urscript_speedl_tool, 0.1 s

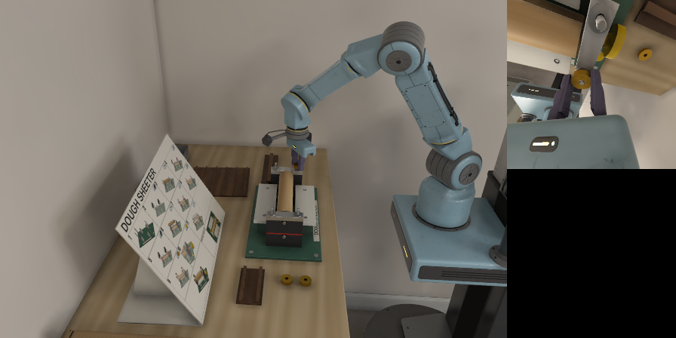R 123 657 1177, 0 100 -1, -43 0 90, 27. Base. Camera 783, 0 50 87, 100 1 0

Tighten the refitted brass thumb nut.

speedl(in_tool([-0.030, -0.007, 0.001, 0.00, -0.01, 2.22]), a=5)
rq_move(188)
set_base([0.000, 0.000, 0.00])
